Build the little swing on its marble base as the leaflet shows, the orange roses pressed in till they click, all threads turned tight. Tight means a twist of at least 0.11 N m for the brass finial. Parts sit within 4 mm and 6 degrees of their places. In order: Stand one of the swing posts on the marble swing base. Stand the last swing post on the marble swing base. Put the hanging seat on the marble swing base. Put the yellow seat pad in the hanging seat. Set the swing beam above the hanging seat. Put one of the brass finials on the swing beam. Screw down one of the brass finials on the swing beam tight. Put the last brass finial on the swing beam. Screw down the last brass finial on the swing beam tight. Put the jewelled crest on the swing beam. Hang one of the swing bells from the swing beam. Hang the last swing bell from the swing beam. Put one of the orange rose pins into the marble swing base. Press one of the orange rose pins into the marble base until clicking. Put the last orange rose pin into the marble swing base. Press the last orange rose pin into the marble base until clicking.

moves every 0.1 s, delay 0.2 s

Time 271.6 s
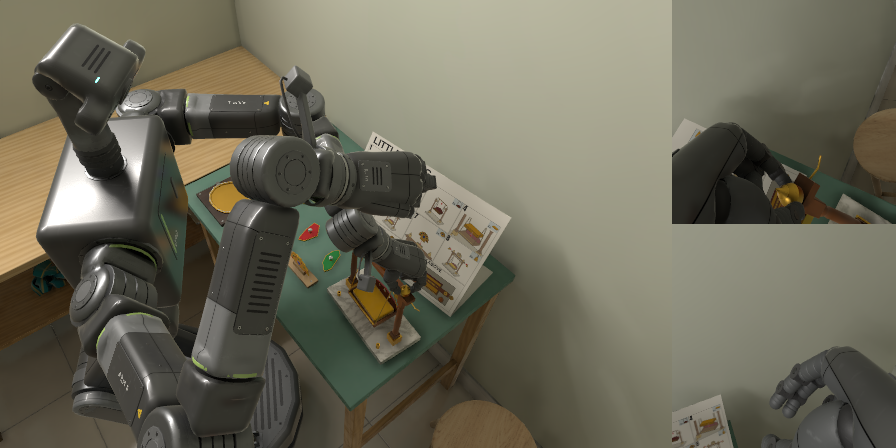C550 R520619366521582554598480492022t515528625i524565626m507565625r490540566l478539560e463634286 L534714384503600502400503497005t517465624i515435625m507455563r490457556l478458551e481663458

hold
Lt498476490i505526490
Lt499492498i502509498
Lt501500500i497500500
Lt504506501i492491501
Lt502508501i497491501
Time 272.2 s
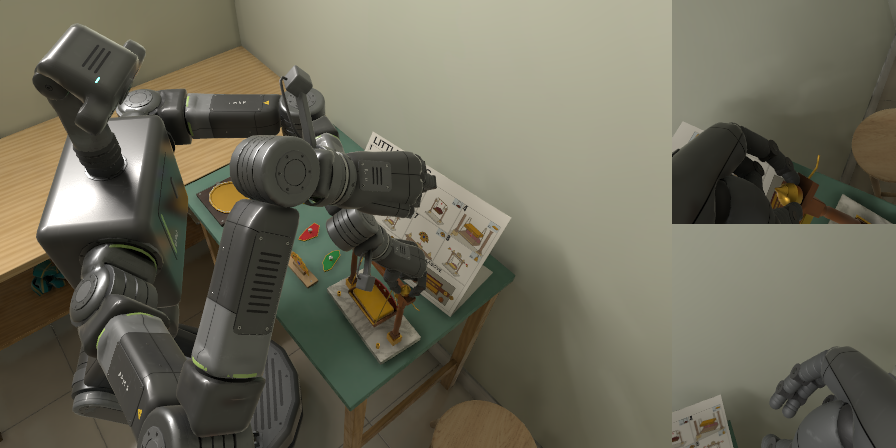C550 R520618366521582554598480492022t515528625i524565626m507565625r490540566l478539560e463634286 L534713383503600502400503498000t515459622i520441624m507455563r490457556l478458551e481663458

Lt500506500i498494500
Lt500509501i498491501m500501502r500501501l500501501
Lt499509501i497489501m500501505r500501502l500500503
L500500504t499508501i497489501m500502507r500502506l500501504
Li497491500m499501507r500501504l501502506
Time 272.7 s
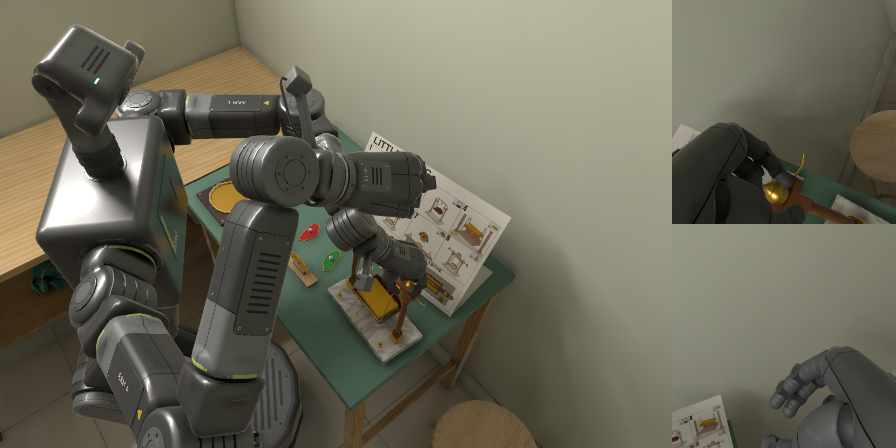C550 R520619366521582554598480492022t515528625i524565626m507565625r490540566l478539560e463634286 L534713383503600502400503499012t516471624i517432625m507455564r490458556l478458551e481663458

Li499500500m499500506r501503504
Li501505500r501502503l501501502
Li501507500r500501503l500500502
Lm500500501
Lm500500501r500500502
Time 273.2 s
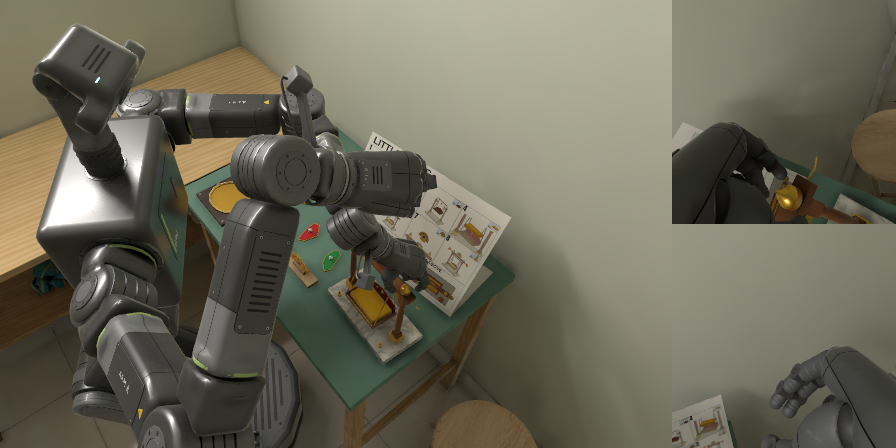C550 R520619366521582554598480492022t515528625i524565626m507565625r490540566l478539560e463634286 L534714384503600502400503498020t516477624i515426626m506456573r491461563l478460558e481663459

Lr500499502l501500501
hold
Ll501501501
hold
hold
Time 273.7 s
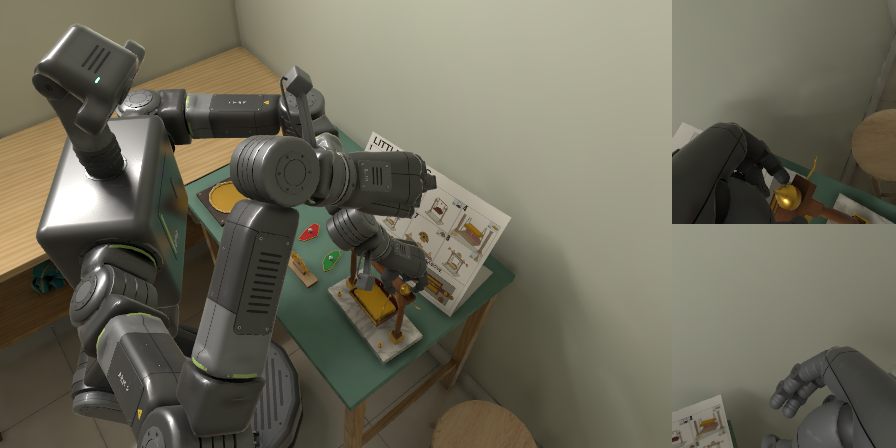C550 R520619366521582554598480492022t515528625i524565626m507565625r490540566l478539560e463634286 L534714384503600502400503498019t516477624i515429626m506457574r490460566l479460560e481663459

hold
hold
hold
hold
hold
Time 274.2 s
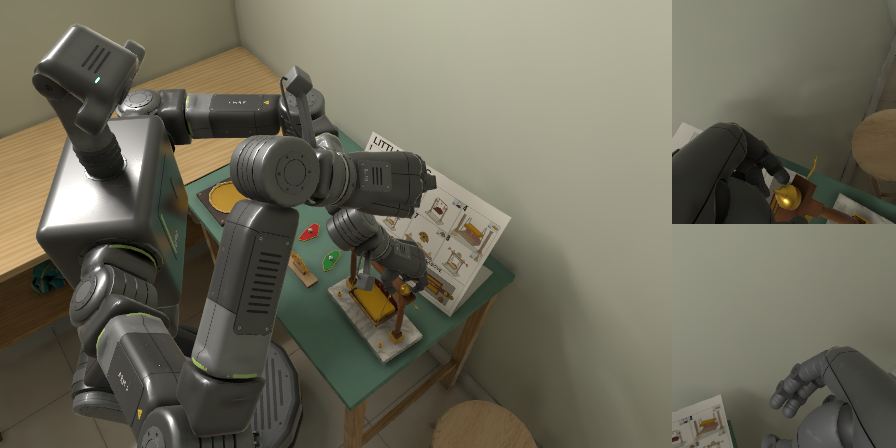C550 R520619366521582554598480492022t515528625i524565626m507565625r490540566l478539560e463634286 L534714384503600502400503498019t516477624i515429626m506457574r490460566l479461560e481663459

hold
hold
hold
hold
hold
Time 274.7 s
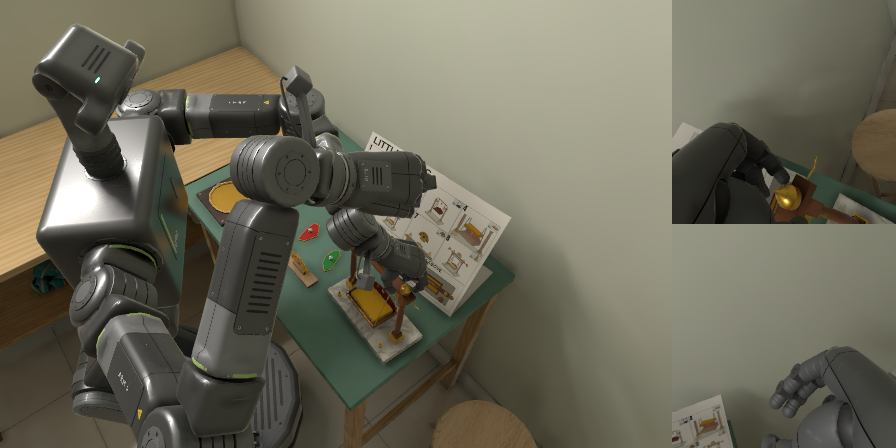C550 R520619366521582554598480492022t515528625i524565626m507565625r490540566l478539560e463634286 L534714384503600502400503498019t516477624i515429626m506457574r490460566l479461560e481663459

hold
hold
hold
hold
hold
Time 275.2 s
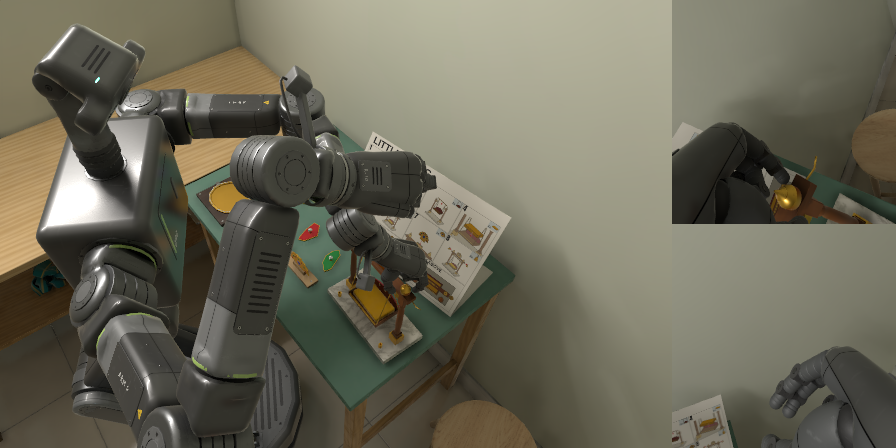C550 R520619366521582554598480492022t515528625i524565626m507565625r490540566l478539560e463634286 L534714384503600502400503498019t516477624i515429626m506457574r490460566l479461560e481663459

hold
hold
hold
hold
R495503507499498500500 L498490501
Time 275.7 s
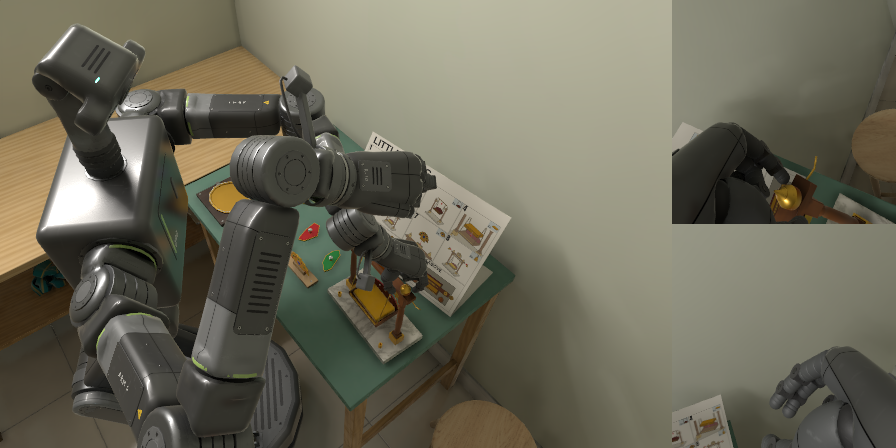C550 R520619366521582554598480492022t515528625i524565626m507565625r490540566l478539560e463634286 L534714384503600502400503498019t516477624i515429626m506457574r490460566l479461560e481663459

R491507515499495501500 L498480502
R486509523500493502500e502498502 L496471506
R482508530500490503500 L494468512498499499500
R477501538499487503500 L489473527494497497500
R474496544499485504500 L485483543492496496500e493500551
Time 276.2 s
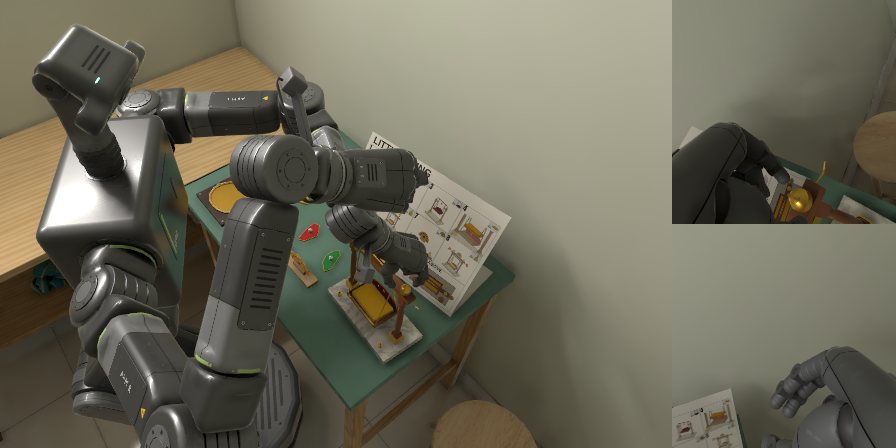C550 R515622374513583555599483502022t515528625i524565626m507565625r490540566l478539560e465633287 L533703386504600501400504498019t516477624i515429626m506457574r490460566l479461560e481657462

R473491548499485504500 L482489553490495496500e488507560
R472491549500484504500 L481493556490495496500
R472500546500484504500 L480495555490495496500
R473511543500484504500 L480495554490495495500
R476524539500486504500e514502517 L480496554490495495500
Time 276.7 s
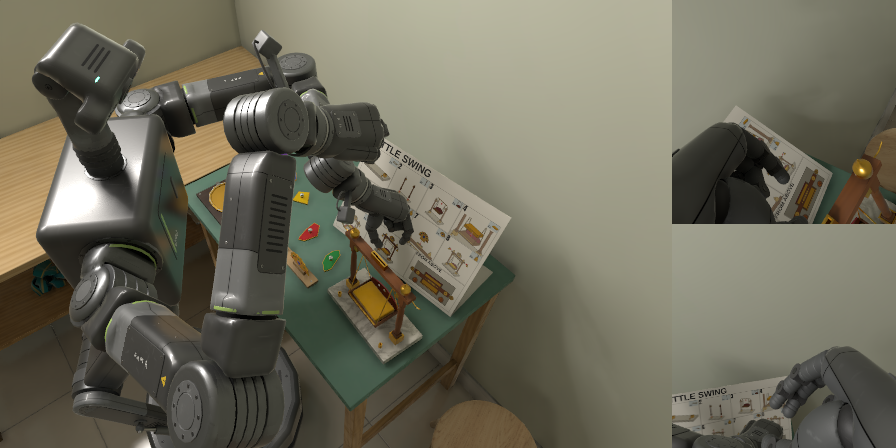C550 R502620396494584555596490527022t515528625i524565626m507565625r490540566l478539560e473628300 L525698409512598486401511489019t516477624i515429626m506457574r490460566l479461560e472659493

R479535534499488504500 L481496554490495496500
R483543528500491503500 L481496554490495496500
R486548523500492502500 L481496554490495495500
R488550518500493502500 L482496550490495496500
R490551515500494502500 L484496546491496496500
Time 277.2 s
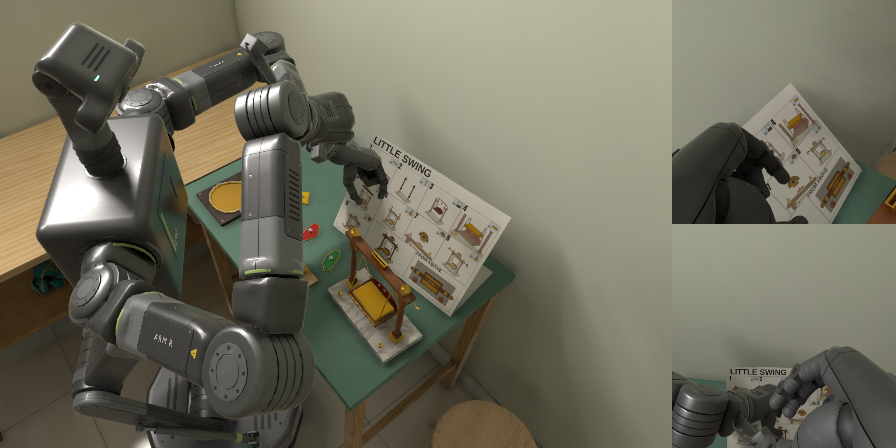C550 R490637415477583551588496547022t515528625i524565626m507565625r490540566l478539560e481633306 L515696437523592470404517477019t516477624i515429626m506457574r490460566l479461560e448665522

R491552513500495501500e509520504 L485496541492496496500
R492552511500496501500 L487496536493497497500
R493554509500497501500 L489497530494497498500
R495554507500497501500 L491498524496498498500
R496554505 L493498517497498498500
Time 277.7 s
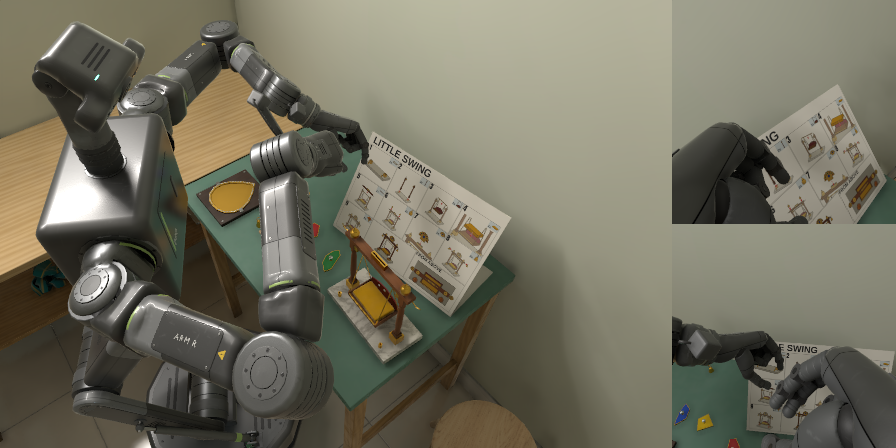C550 R485666423469583547583499556022t515528625i524565626m507565625r490540566l478539560e486646308 L508694460532585458407519467019t516477624i515429626m506457574r490460566l479461560e420666535

R497554504500498500500 L495498512497499499500
R497555503e504529502 L497499506
R498555502500499500500
R498554501 L500499499
R499554501500499500500
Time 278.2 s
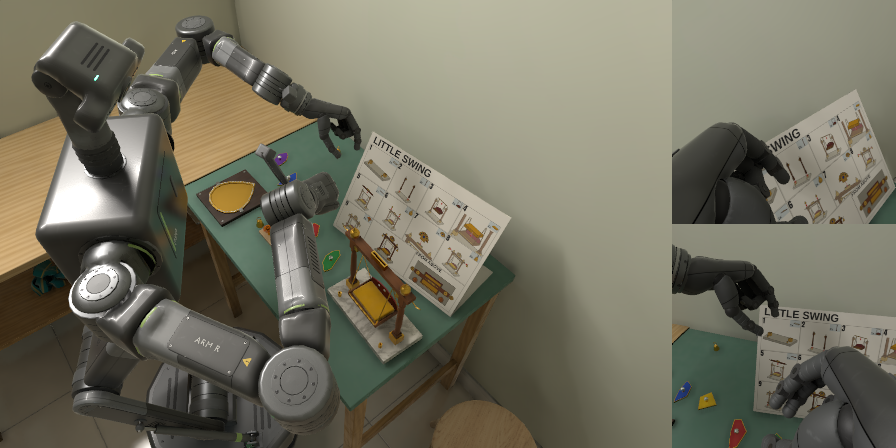C550 R483698426467582546581499559022t515528625i524565626m507565625r490540566l478539560e489662310 L505693467535582454408519465019t516477624i515429626m506457574r490460566l479461560e411666537

R499555501
R498554501
R498551501500499500500
R498547502
R498542502
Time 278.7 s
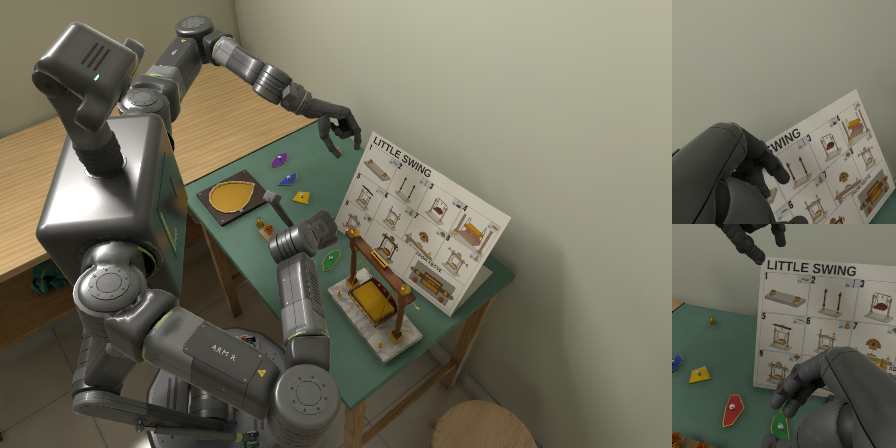C550 R482727427466582545580500561022t515528625i524565626m507565625r490540566l478539560e487682311 L505693467535582455408519465019t516477624i515429626m506457574r490460566l479461560e411666537

R498536501500500500500e494521503
R499530500
R499525500500500500500
R499519500
R500513499
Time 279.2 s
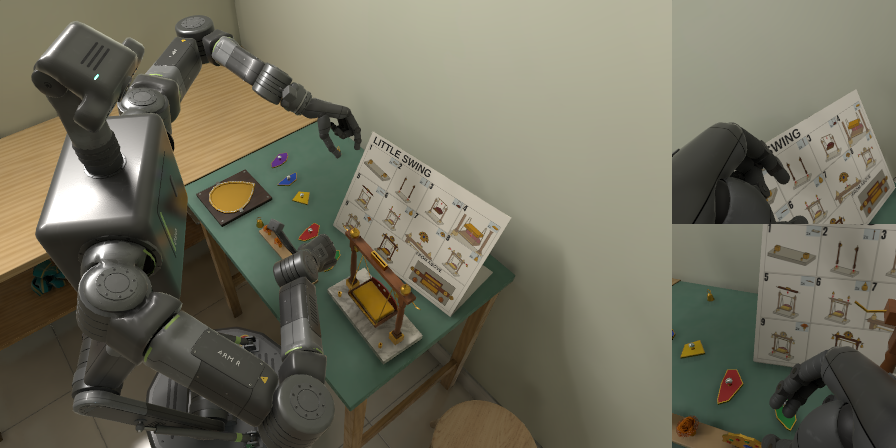C550 R481745428465582545579500561022t515528625i524565626m507565625r490540566l478539560e484694313 L505693467535582455409519465019t516477624i515429626m506457574r490460566l479461560e411666537

R500506499
hold
hold
hold
hold
